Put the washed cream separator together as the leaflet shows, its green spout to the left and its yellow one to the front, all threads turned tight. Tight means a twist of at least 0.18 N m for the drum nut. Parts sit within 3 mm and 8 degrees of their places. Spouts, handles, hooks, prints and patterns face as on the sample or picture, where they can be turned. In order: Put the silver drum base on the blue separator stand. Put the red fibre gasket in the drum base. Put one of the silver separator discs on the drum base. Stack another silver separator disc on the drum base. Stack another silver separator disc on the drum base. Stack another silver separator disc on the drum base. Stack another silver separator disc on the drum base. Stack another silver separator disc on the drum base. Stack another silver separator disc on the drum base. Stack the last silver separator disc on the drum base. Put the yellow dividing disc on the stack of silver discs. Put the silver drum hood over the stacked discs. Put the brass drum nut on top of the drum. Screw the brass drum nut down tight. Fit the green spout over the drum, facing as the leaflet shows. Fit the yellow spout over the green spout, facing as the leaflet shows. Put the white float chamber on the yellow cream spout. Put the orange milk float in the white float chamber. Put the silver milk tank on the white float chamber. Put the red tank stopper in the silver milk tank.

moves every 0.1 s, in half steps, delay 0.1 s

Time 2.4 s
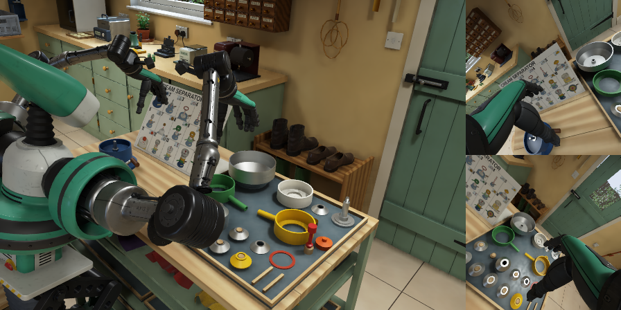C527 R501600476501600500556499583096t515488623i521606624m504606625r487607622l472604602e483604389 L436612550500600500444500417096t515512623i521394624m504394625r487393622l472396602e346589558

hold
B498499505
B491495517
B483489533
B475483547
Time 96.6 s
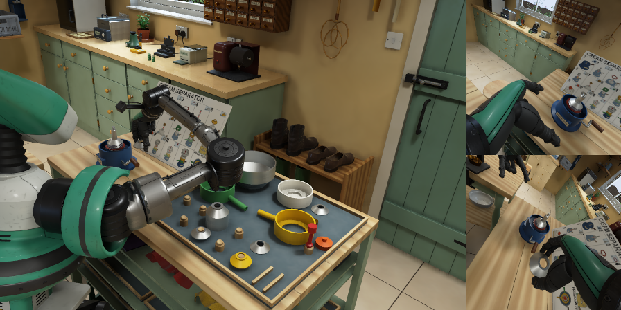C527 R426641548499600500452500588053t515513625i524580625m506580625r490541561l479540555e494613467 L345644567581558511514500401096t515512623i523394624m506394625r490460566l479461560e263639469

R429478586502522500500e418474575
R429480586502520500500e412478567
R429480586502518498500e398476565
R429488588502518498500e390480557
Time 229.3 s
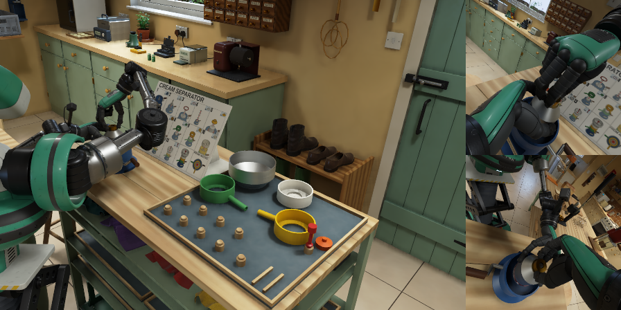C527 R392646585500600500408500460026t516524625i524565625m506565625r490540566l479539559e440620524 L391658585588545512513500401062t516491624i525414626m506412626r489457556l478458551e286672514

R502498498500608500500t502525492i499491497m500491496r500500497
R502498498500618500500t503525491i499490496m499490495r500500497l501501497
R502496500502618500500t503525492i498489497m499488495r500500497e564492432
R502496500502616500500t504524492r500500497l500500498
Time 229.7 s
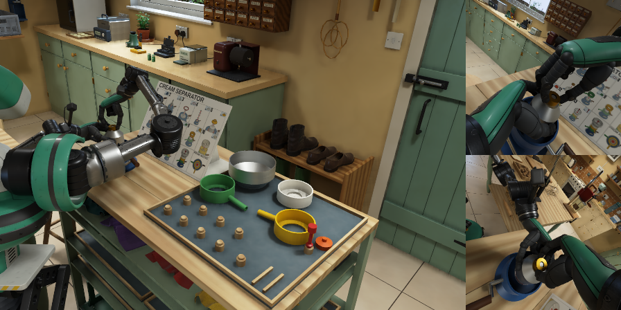C527 R393646585501600499407501538021t514528624i524564624m506564624r490540561l479540555e458620509 L392658584588545512513500401062t516490624i525414626m506412626r489457556l478458551e286672514

R502496500502614502500r500500497l500500498
R502496502502614500500t504522493m500489496l500500498e508476484
R504496502502616500500t503518495i499491498m500492498r500501498l500501498
R504496502500618498500t503516496i499492498m500493498
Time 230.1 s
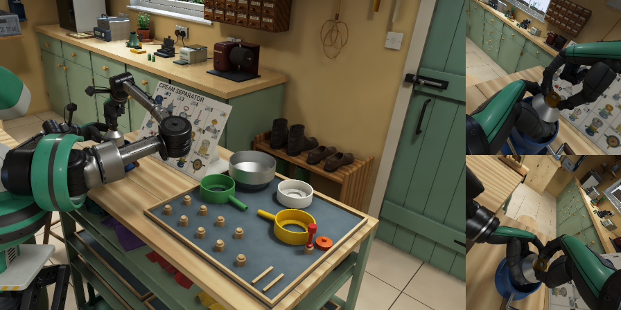C527 R394646585500600499466500594022t515528624i523564625m506564624r490540558l479540553e460616505 L392658584588545512513500401062t516491624i525414626m506412626r489457556l478458551e286672514

R504496504500620498500t502514496i499494498m500494498r500501499l500501499e452468549
R504496504500620498500t501511497i499495498m500495498r499501499l500501499
R504496502502598498500t501510498i499496499m500496499
R502496502502552498500r500501499
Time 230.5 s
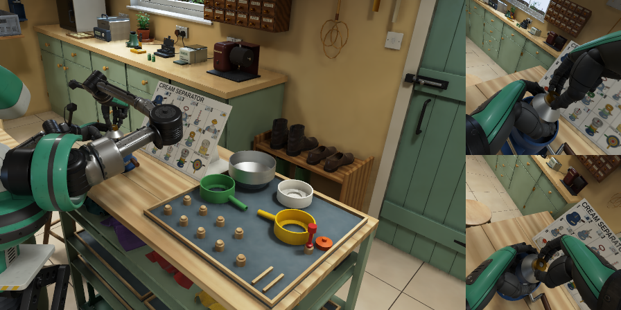C527 R394646585499600500549501587023t514527624i524564625m506564625r490541557l478541551e450611515 L392658584588545512513500401062t516490624i526414626m506412626r489457556l478458551e286672514

R502496500500516498500t504512497m500495498r500501499
Rm500496498 Lt500476497i498512499m499513498
Rt504511497m500497499r500501499
Rt503508498i500497499m500498499
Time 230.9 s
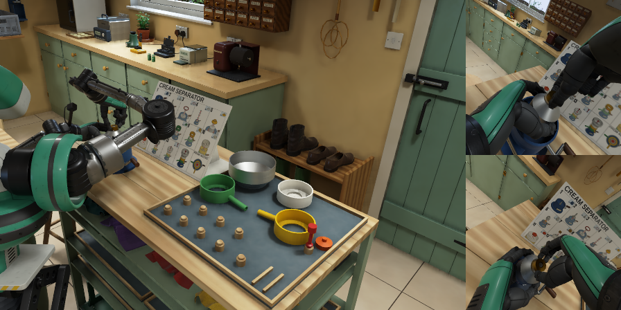C527 R394645585500600501561500579023t514526625i523565625m506563625r490542556l478542551e448610516 L392658584588545512513500401062t516490624i525414626m506412626r489457556l478458551e286672514

Rt501503500i500499500m500499500
R500496500500494500500t499500500i500501500m500501500r500499500
R500498500498462500500t500499500
R498500500498426500500t500499500i500502500m500503500e547510459
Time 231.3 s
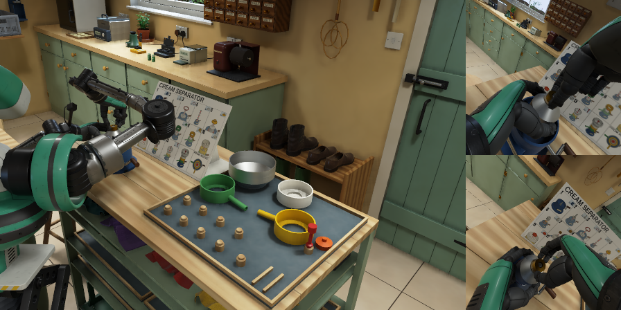C527 R394645585500600501556499583026t514524625i524565625m506564625r490542556l478542551e450611515 L391658585588545512513500401062t516491624i525414625m506413626r489457556l478458551e286672514

R500502498498406502500t500499500i500503500m500503500
R500500498500402502500t500498500i500503500m500503500
R498500498500400502500m500503500r500500501
R496502498500400502500t500500499i500501500r500500503l500499501
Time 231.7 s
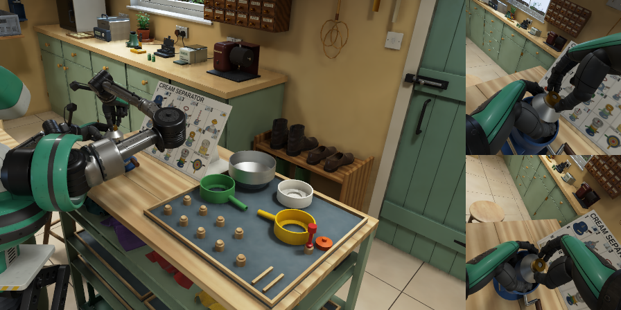C527 R394645585500600500502500600030t515522625i524568625m506567625r490542556l478542551e458614507 L391658584588545512513500401062t516491624i525414625m506413625r489457556l478458551e286672514

R496502498500400502500t500502499i500501500r500499503l501498505e514516484
R498502500500400502500r500499506l500499504
R498500500500400502500l500499503
R496502500500400502500t500502500i500498500m500499500r500499506l500499505
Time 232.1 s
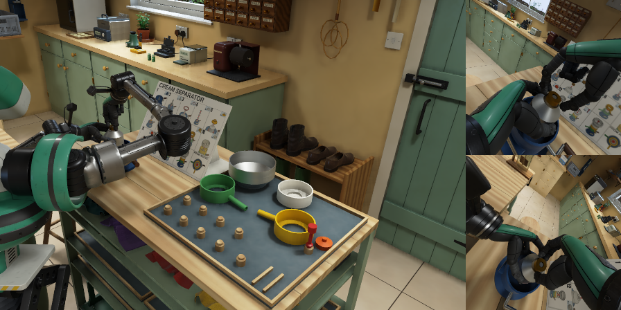C527 R393645585501600500428501569031t515523624i524569625m506569625r490541561l478540555e459619506 L391658584588545512513500401062t516491624i525414625m506413625r489457556l478458551e286672514

R496502500500400502500t500504500i500495500m500496500
R496502500500404502500t500504500l501500503e450502550
R498500500500438502500t500502500i500500499m500501500
R500500502500480500500t500510498i499498499m500498499r500501499l501500499
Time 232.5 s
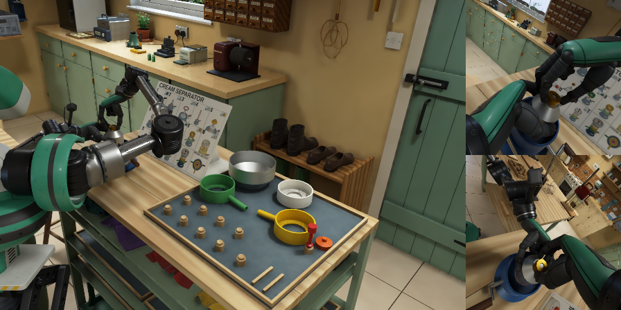C527 R393646585500600500401500512026t515524624i524565625m506566625r490540566l478539559e453620514 L391658585588545512514500401062t516491624i525414625m506413625r489457556l478458551e286672514

R502500500500532498500t501520494i499493498m500493497r500500497l500500497
R502500500500572498500t502528491i499489497m499489496l500500497 Lt498475497m500512498
R502498500502592500500i499490497r500500497
R502498502502596500500t504526491i498489497m499487495r500500497l501501498
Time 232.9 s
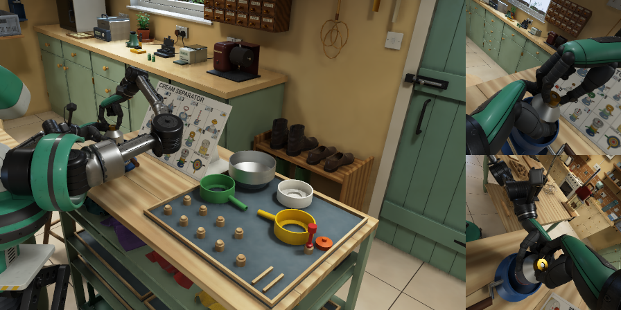C527 R393646585500600499404500528022t514528624i524563624m506566624r490540563l479539557e455620511 L391658585588545512513500401062t517491624i525414625m506413625r489457556l478458551e285672514

R504498504500596500500t506526491m500485495l501501498e527482463
R504498504500596500500t508526491i498491497r500500497l501501498
R506498504500598498500t510523493i499494498m499488496l500500498
R506498504500598498500t512519495i499496499m498489496r500500497l500500498
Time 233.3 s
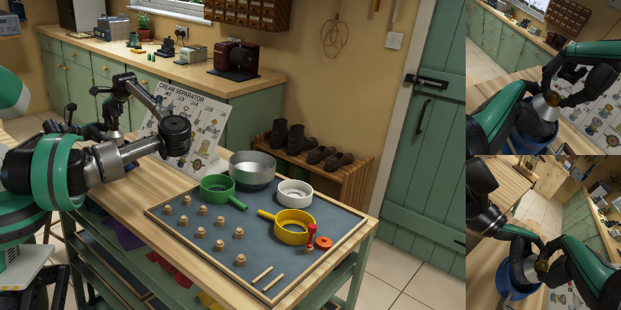C527 R393645585500600500444500583021t509528624i523561624m507567625r491540560l479540555e461617504 L392658584589545511513500401062t516490624i525413625m506412625r489457556l478458551e286672514

R508498506502598498500t508514496i499499500m498491497r499501497l500500498
R512500506500594498500t502507498i500501500m499493497r500501499e469472531
R514500504500564498500t496499500m500497499r500500501l500500501
R510500500500522498500t494497500m501501500
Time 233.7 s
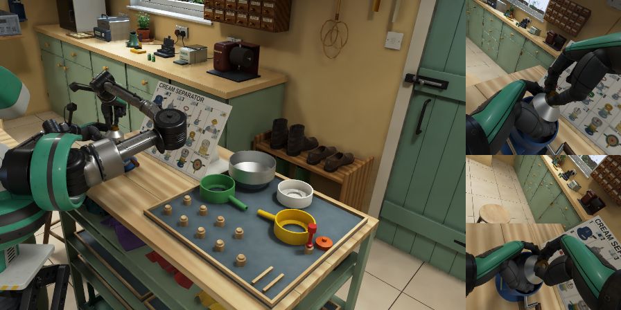C527 R393645585499600500515500599016t521533623i523560624m506567625r490541557l479540552e456612509 L392658584589545511512500401062t516490624i525413625m506412625r489457556l478458551e286672514

R508502498498472498500t494498500i500500499m501502500
R508502498498432498500t495498500i500501500m500502500
R506502498498414498500t497498500i500502500m500503500 L498504500500498500500
R502502500500408500500t497498500i500502500m500503500
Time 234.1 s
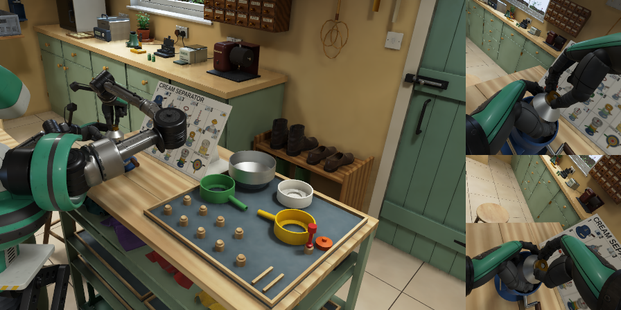C527 R393645585499600500496500600023t518527624i524562624m507569625r491540559l479540553e459614506 L392658584588545511513500401062t516490624i525414625m506412625r489457556l478458551e286672514

R498502500500406500500i499501500m500501500e508514492
R498502500500406500500
R498500500500406500500m500499500
R498502500500410502500t499501499i500498499
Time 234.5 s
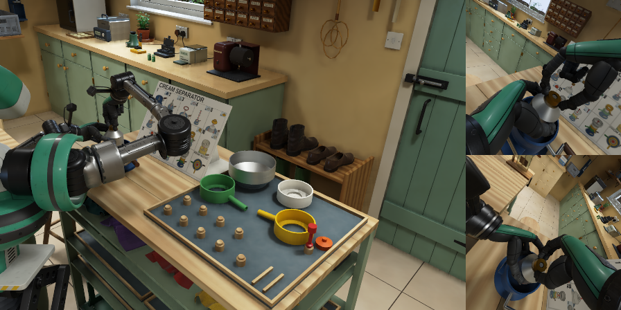C527 R393645585501600500435500576029t515525624i523565624m507571625r491540559l479540553e461617504 L391658584588545512513500401062t516490624i525414625m506412625r489457556l478458551e286672513

R498500500500440502500t499502499
hold
Ri500499500
hold
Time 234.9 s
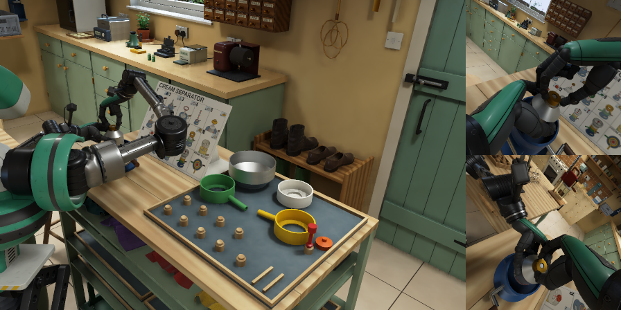C527 R393646585500600501409500541028t515524624i523564624m507571625r491540559l479540553e457620509 L391658584589545512514500401062t516490624i525414625m506412625r489457556l478458551e286672513

Rt499503499
hold
R500500500t499504499
Rt499504500
hold
R500502504
R502502508t500500501i500504502m499497500r499500507l500499506
Rt500499501m499494500
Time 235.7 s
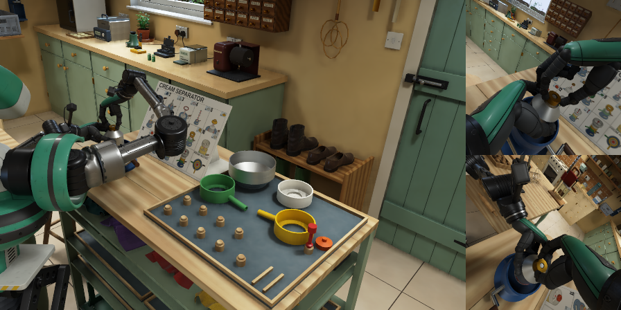C527 R393646585500600500409500541027t515525624i524564624m507571625r491540559l479540553e457620509 L391658584588545512514500401062t516490624i525414625m506412625r489457556l478458551e286672513

hold
Ri500501500m500494500
Rt500503500i500498500m500497500
Rt501518496i499491498m500494498r500500499l501500499
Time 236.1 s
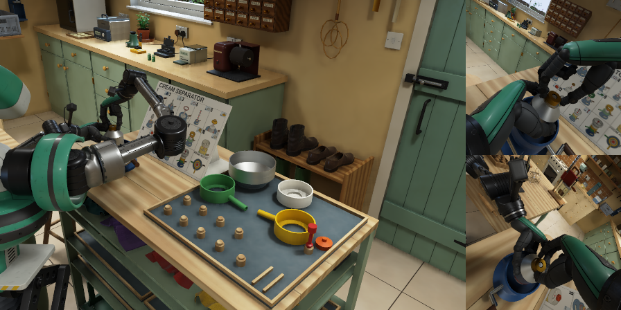C527 R393646586500600500409500541028t515523625i524568626m506564626r490540566l478539559e457620509 L391658584588545512514500401062t516490624i525414625m506412625r489457556l478458551e286672513

Rt503531490i498485496m499488494r500500497l501500497
Rt502527491i499489496m499489494
Rt503529490i499488496m500486493r500500497l501500497
Rt504530488i498487495m500485492r500500497
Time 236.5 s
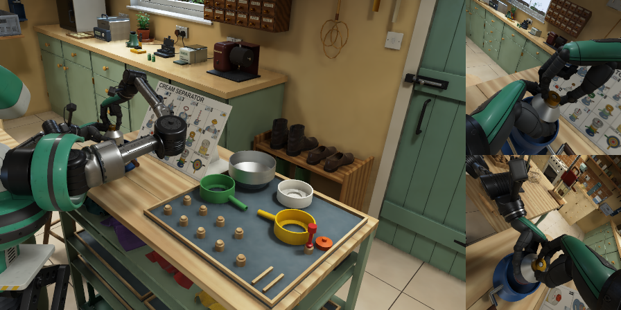C527 R393646586500600501409500541022t515527624i524564625m506564625r490540562l479539556e457620509 L391658584589545512514500401062t516490624i525414625m506412625r489457556l478458551e285672513

Rm500485493l501501498
R500500500500506500500t504533486i497484494m499483491r500501497l500500498
R500500500500514500500t503529489i498486496m500485493l500500498
R500500500498518500500t505533487i498484495m500483492r500501497l500500498
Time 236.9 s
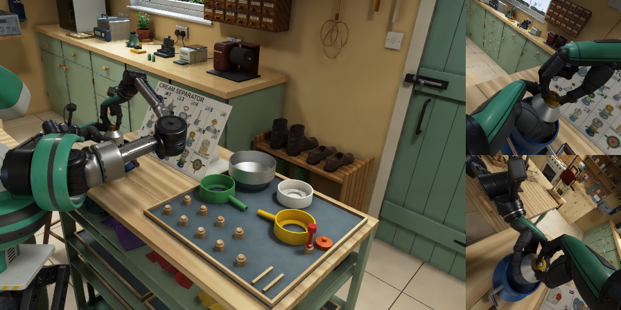C527 R393646586500600501411500546022t514528624i523564625m505564625r490541559l479540554e458620509 L391658584589545512514500401062t516490624i525414625m506412625r489457556l478458551e285672513

R500500502500518500500t506537484i498482493m500481490l500501498e508490488
R500500502500520500500t506531488i498486495m499483492r500501498
R500498500500520500500t507533486i497485494m499482491l500501499
R502498500500520500500t509537484i497484494m499480490r500501499l500501499
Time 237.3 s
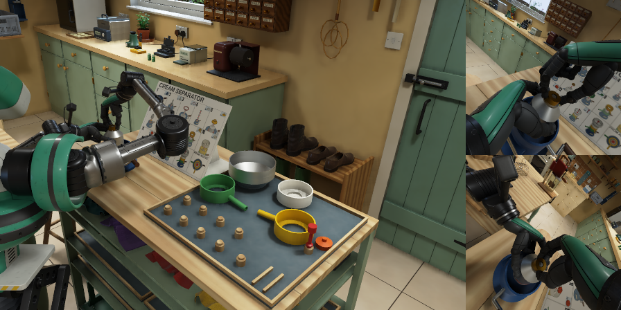C527 R393646586499600500418499558022t511528624i524563625m506565626r490542557l478541552e459618507 L391658584589545512513500401062t516490624i525414625m506412625r489457556l478458551e285672514

R500498502500518500500t511540481i497482493m499478489r500501499l500501499
R500498502500518500500m498478488r500501499
R500498500500520498500t512540481
R502498500500520498500t514539482
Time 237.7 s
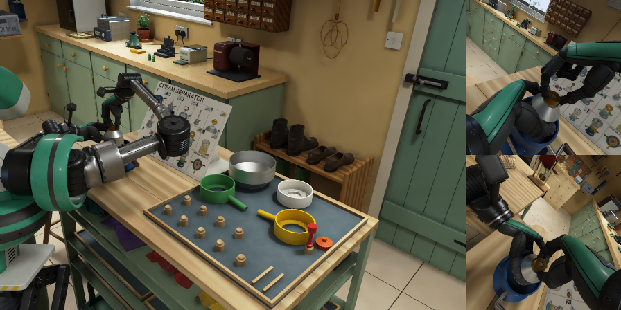C527 R393646586500600501427499568020t509529623i525563625m505565626r490543556l478542551e460618505 L391658584589545512513500401062t516490624i525414625m506412625r489457556l478458551e285672514

R502498502500520500500 Li498513500m501513499
R502498502500520500500t516537483m500479489
R500498500498520500500
Rt516536484m502486493
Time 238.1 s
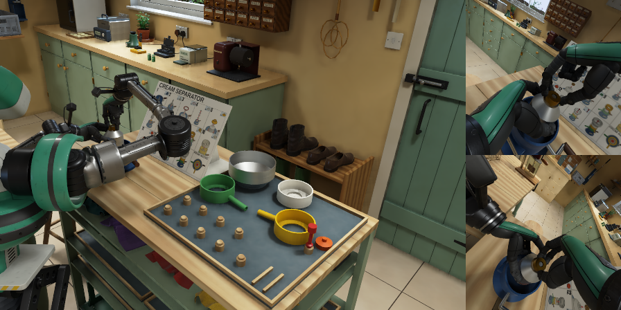C527 R394646586499600501435499576017t509529623i525564625m503560623r490543556l478542551e461618504 L391658584589545511513500401062t515490624i525414626m507412626r489457556l478458551e285672514

R498498502500506498500t517535484m503489494
Rt515534485i495480492m502491496
Rt513533485m500492496
Rt513532486m499493496
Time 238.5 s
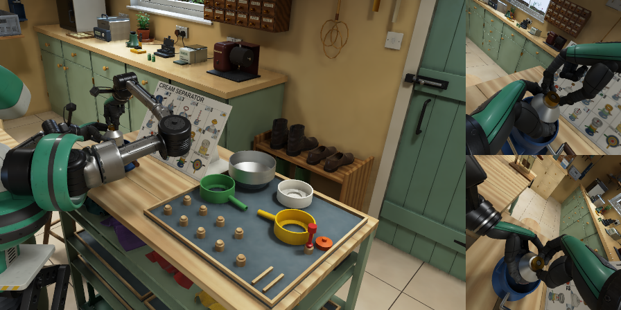C527 R394646586500600501439500579016t513530623i523565625m506557622r490543556l478542551e461617504 L391658584589545512513500401062t515490624i525414626m507412626r489457556l478458551e285672514

R494498498500506500500i498480492
R494498498500514502500m500493497
R494498498500520502500 Lt501476497i498512499m499513498
R492498498498520500500t514533485i496479491m500496498
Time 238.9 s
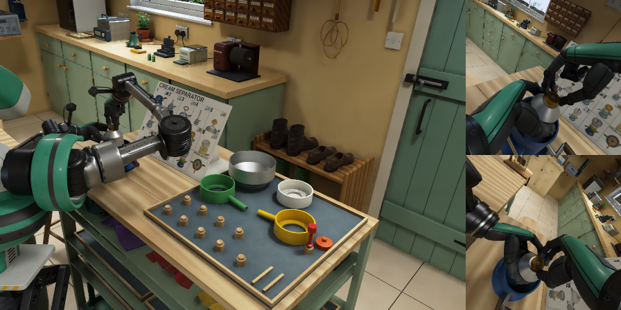C527 R394646586500600501446499584015t513530623i525565625m506556622r490543556l478542551e461617504 L391658584589545512513500401062t515490624i525414626m507412626r489457556l478458551e285672514

R492498498498518500500
R492498498500518500500t515531486i496480492m500496498
R490498498500512500500t515532486m500500501 Lt502475496
Rt515533485i499479492
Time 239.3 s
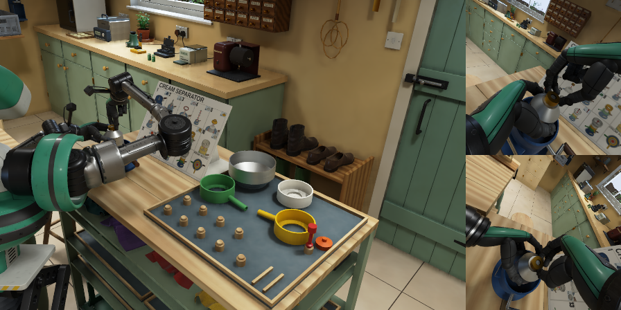C527 R395646586500600500457500590012t512532623i522564625m506553620r490543556l478542551e461617504 L391658584589545512513500401062t515491624i524415625m507413625r489457556l478458551e285672514

hold
Rt515529487i498481493m500496498 L502504500
Rt512522492i498485495m500497498
R488498496t505509498i499494499m500500499
R490498494500494500500t500499500i501500500m500503501
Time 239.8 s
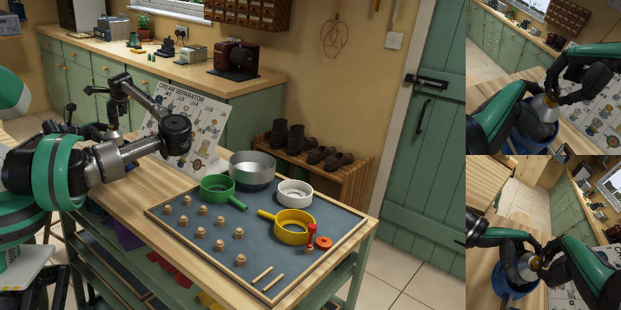C527 R395646586500600500457500590011t512532623i522564625m505551620r490543556l478542551e461617504 L391658584588545512513500401062t515491624i524415625m507413625r489457556l478458551e285672514

R490498494500464500500i500501500m500504502
R490500494498428500500t501499500i500501500e494506510
R490502494498408500500t501498499i500501499m500505501e483506523
R488502494500408502500t501494500i500503499m500510502r500500501l500500501e477508531 Lt503475497m499512499
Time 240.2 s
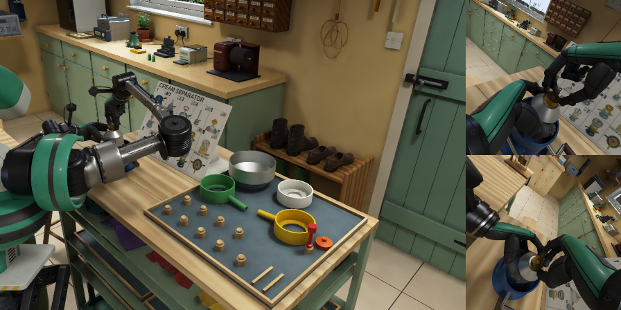C527 R395646586501600500430500571016t512530623i523569626m505552620r490543556l478542551e460618506 L391658584588545512514500401062t515491624i524415625m507413625r489457556l478458551e285672513

R488500494500438502500t502494501i501504500m501518505r500500503l500499504
R488500494498472502500t502496501i501503500m501523507r500499504l500499503
Rm502522506r500498507l501498505
Rt501500500i500499500m501509502r500499504l501500503
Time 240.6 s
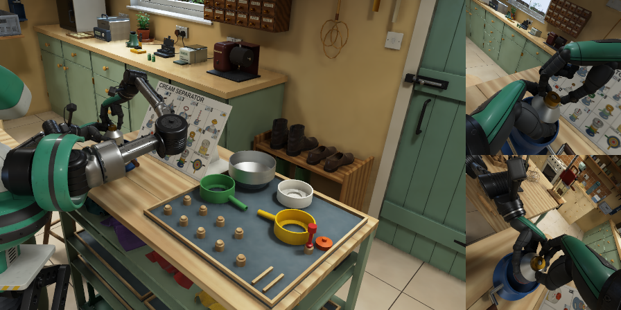C527 R393646586500600500409500542031t513524624i524573625m506567624r490542559l478541554e457619509 L391658585588545512514500401062t517491624i524415625m506413625r489457556l478458551e285673514

Ri500497500m500498500r499501503l500500503
Ri500496500m500494499r500500502l500500502
Rr500500502 Lt500475497
R498498498t501500501m500497500
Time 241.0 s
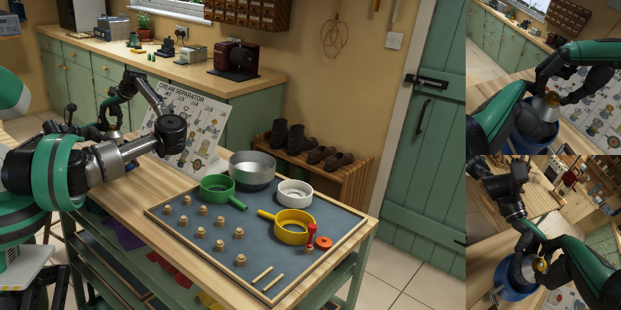C527 R393646585500600500409500541032t514524624i524570625m506571625r490541564l478540558e457619509 L391658585588545512514500401062t517491624i524415625m506413625r489457556l478458551e286672514

Rr500499501l501500501
Rr500499501
R498500500t500502500i500499500m500498500l501499501
Rt500506500i500493501m500495500l500499501
Rt500502500i500491501m500495500
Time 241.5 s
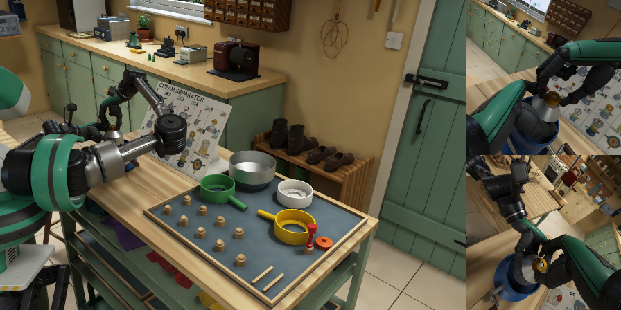C527 R393646585500600500409500541030t515524625i524569625m506568625r490540566l479539559e457619509 L391658585588545512514500401062t517491624i524415625m506413625r489457556l478458551e286672514

Ri500495500m500495500 Lt499475497
Rt501509498i499496499m500497499
Rt503527492i498490496m499490496r500500498l500501498
Rt504536486i498486494m499486493r500500497l501500497
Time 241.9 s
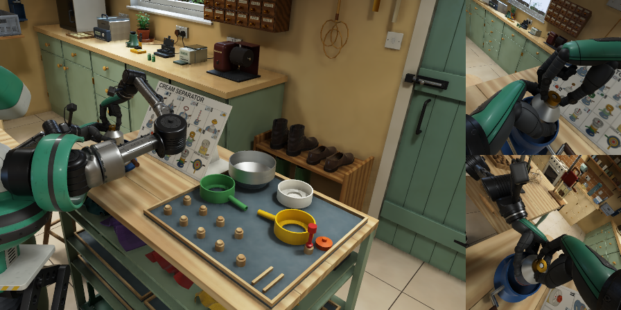C527 R393646585500600500409500541025t515525625i524563626m506565626r490540566l479539560e457619509 L391658585588545512514500401062t517491624i524415625m506413625r489457556l478458551e286672514

Rt504533488m499485493r500500497l501501497
Rt503532488i498485495m500483492r500500497l501501497
Rr500500497 Lt498476496
Ri497486495r500500497l500500498
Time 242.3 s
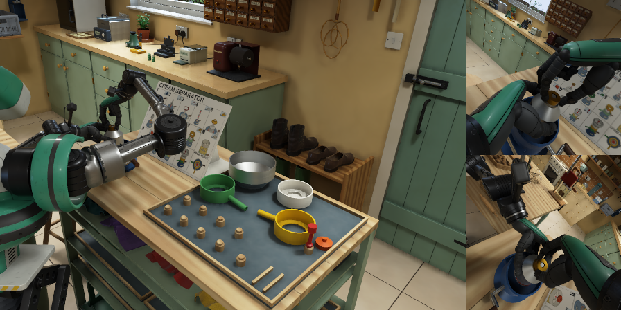C527 R393646585500600500409500541022t515527624i524562625m506566626r490540562l479540556e457619509 L391658585588545512514500401062t517490624i524414625m506413625r489457556l478458551e286672514

R500500500500508500500t503536485i497484494m499480491r500500497l500500498
R500500500500514500500t504539482i497482493m499479489l500500498
R500500500500518500500r500501497l500501498
R500500502500518500500m499478489l500501498
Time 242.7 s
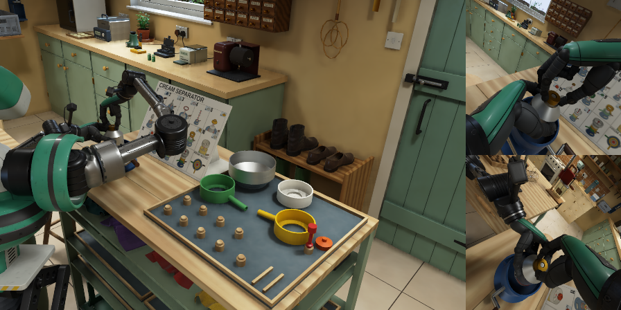C527 R393646585499600500412499547021t514528624i525562625m507567626r490540559l479540553e458619508 L391658585588545512514500401062t517490624i524414625m506412625r489457556l478458551e286672514

R500498502500518498500t505532487i496487495m498480491l500501498
R500498502500520498500t506533487i496487495r499501499 Lt497476497
R500498502500520500500t508535486i496485495m498479490l500501499
R502498502500520500500t509537484i497484494m499478489r500502499
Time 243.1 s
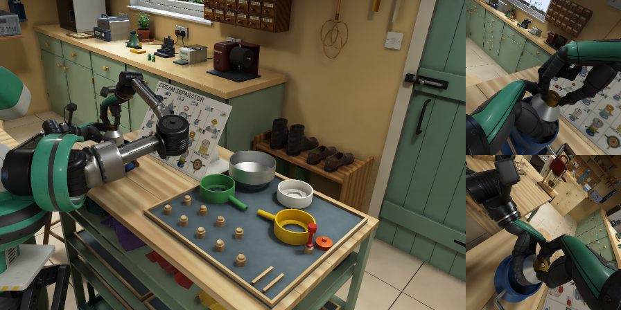C527 R393646585500600500418500557021t511528624i524561625m506567626r490541557l478541551e459618507 L391658585588545512513500401062t517490624i524414625m506412626r489457556l478458551e286672514

R502498502500520500500t510535485i497485494
R502498502500520498500t510534486m499479490
R502498502500520498500t511533487i496487495
R502498504500520500500t511532487m498480490 Lt496476496i500512499
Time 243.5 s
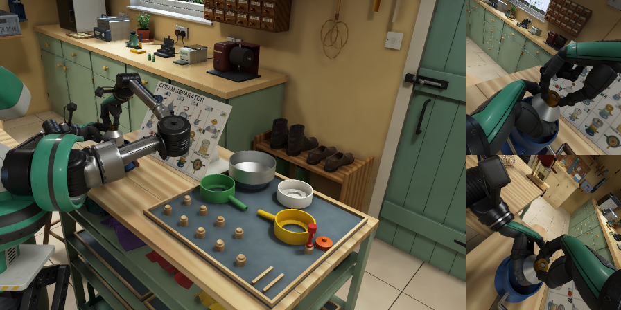C527 R393646585500600500428500570021t510528624i525561625m508567626r490543556l478542551e460618505 L391658585589545512513500401062t517490624i524414625m506412626r489457556l478458551e286672514

R500498504500520500500t512530489i496488496m497481491r499500500
R500498502500518498500
R502498502500512498500t513532487i497487495m499481491
hold
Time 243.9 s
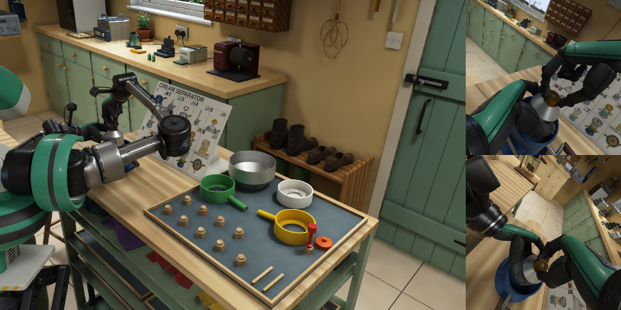C527 R392646585499600500437500577021t510528624i524561625m505567626r490543556l478542551e461618504 L392658584589545511513499401062t516489624i525413625m506412626r489457556l478458551e286672514

R502498504500504500500
Rt513533487m500480491
Rt514534486i497487495m500480490
hold
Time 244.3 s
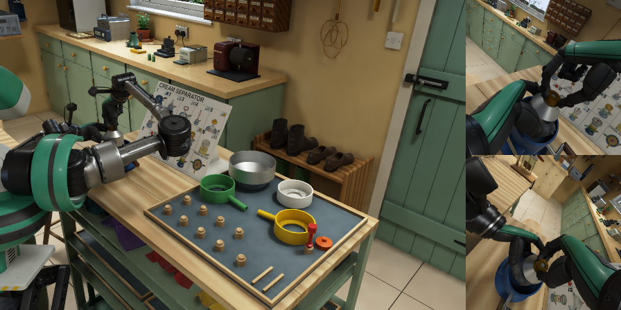C527 R393646585499600500438500579021t511528624i524561625m505566626r490543556l478542551e461617504 L392658584589545511513499401062t516489624i525413625m506411626r489457556l478458551e286672514

R502498504500508498500 Lt497478497i499513499m500515498
R502498504500516498500
R502498504500522500500e500490498
R504498504500522500500
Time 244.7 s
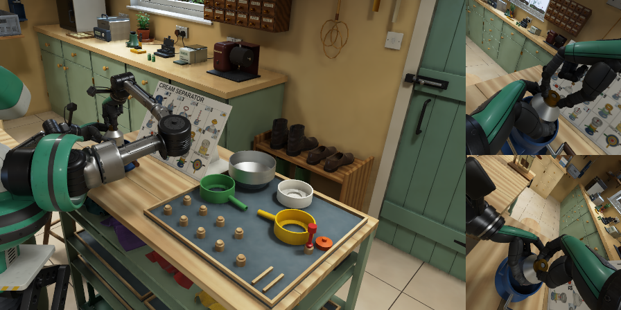C527 R393646585500600500442500581021t511528624i524561625m505566626r490543556l478542551e461617504 L392658584589545511513499401062t515489624i525413625m507412626r489457556l478458551e286672514

Rt515535486
hold
R502498504500504498500t501530487i498488495m501478489
Rt494527488m501483493 Lt499477497m499514498
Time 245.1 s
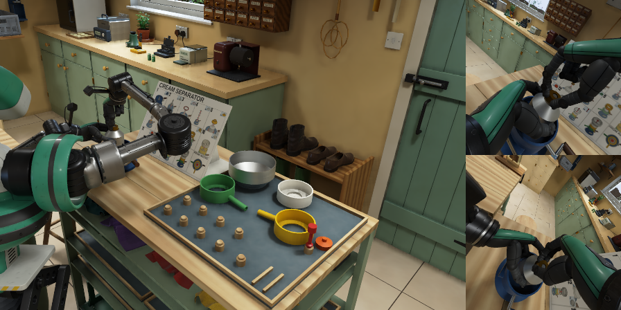C527 R393646585499600500450500586013t525533624i523557624m504565625r490543556l478542551e461616504 L392658584589545511513499401062t515490624i525413625m507412626r489457556l478458551e286672514

hold
Rt494525490i499491497m499486495
Rt495523491i499493497m500488495 Lt499485499i499508500m500509499
Rt495521492i499494498m500489496 L494500500t499496500i500502500m500502500
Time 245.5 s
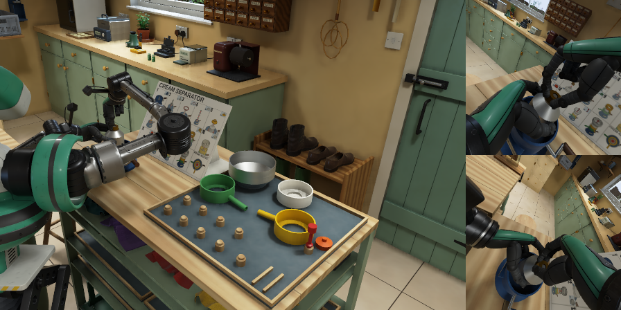C527 R392646585500600500450500587012t524533624i523556624m505564625r490543556l478542551e461616504 L392658584588545511513500401062t516490624i525414625m507412625r489457556l478458551e286672514

Rt496514496i499496499m500492498 L494498500t499500500i500499500m500499500
Rt499503499i500499499m500498499 Lt499501500i500499500m500499500
R504500502t500499500i500501500m500501500 Lt499501500i500499500m500498500
Rt500499500 Lt500502500i500498500m500498500
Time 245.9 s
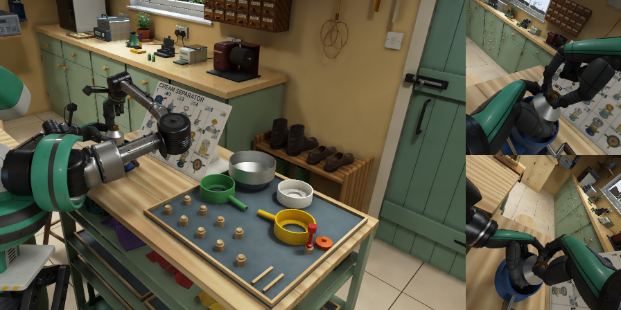C527 R392645585500600500451500587014t525532624i524557624m505564625r490543556l478542551e461616504 L391658584588545512513500401067t516492624i526411625m507410625r489457556l478458551e286672514

Rt499498500i500502500m500502500 Lt500508500i499494500m500494500r500501502l500501501
Rt499498500i500502500m500502500 Lt500513500i499489500m500490500r501503503l501503503
Rt496492500i500509500m500507500r500499502l500499501 Lt499510500i499493500m500493500r500501505l501502505
Rt493488500i500515501m500509500r501497503l501497503 Lt500504500i499498500m499498500r500501504
